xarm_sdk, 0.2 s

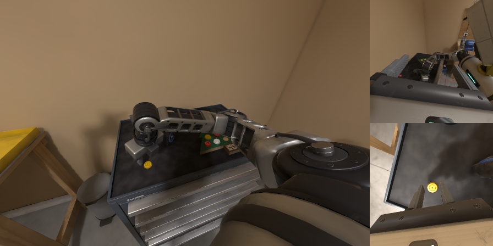R 429 -155 39, 29 5 -95, 18 -98 1, 37. L 351 99 470, -9 -98 -18, -96 13 -25, 110. Base. Head -42 34. Camera 105 -59 402, 61 -55 -56, -67 -74 0
right.set_servo_cartesian([429.4, -155.1, 38.8, 179.6, -17.3, 10.2])
right.set_gripper_position(286)
left.set_servo_cartesian([351.5, 98.6, 469.9, -125.8, -72.3, -150.5])
left.set_gripper_position(850)
base.move(0.0, 0.0, 0.0)
head.move(-42.2, 34.3)

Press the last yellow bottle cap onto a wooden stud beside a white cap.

right.set_servo_cartesian([428.7, -155.8, 37.9, 179.8, -17.4, 10.1])
left.set_servo_cartesian([351.6, 98.7, 469.8, -125.8, -72.3, -150.5])
